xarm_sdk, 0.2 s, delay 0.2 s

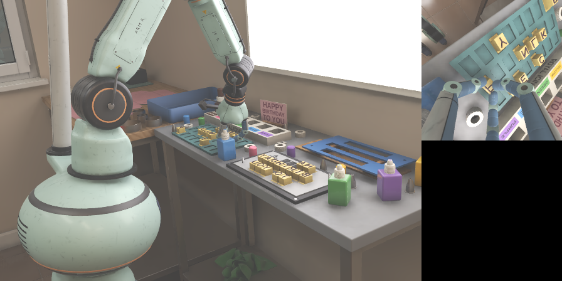R 378 118 35, 6 44 -90, 91 34 23, 17, tips 0 -19 146, 8 5 142, -15 12 146. Base. Camera -303 -1029 471, 45 84 -31, 86 -50 -9
arm.set_servo_cartesian([378.0, 117.7, 35.0, 165.9, -22.6, 116.1])
arm.set_gripper_position(99)
arm.move_thumb(0.0, -19.4, 146.0)
arm.move_index(8.4, 5.0, 141.9)
arm.move_middle(-15.4, 12.3, 146.1)
base.move(0.0, 0.0, 0.0)

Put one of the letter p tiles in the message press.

arm.set_servo_cartesian([379.4, 102.2, 73.7, 166.4, -22.4, 115.9])
arm.set_gripper_position(4)
arm.move_thumb(0.0, -11.1, 142.6)
arm.move_index(7.8, 3.8, 141.8)
arm.move_middle(-6.6, 1.9, 141.1)
base.move(0.0, 0.1, 0.0)
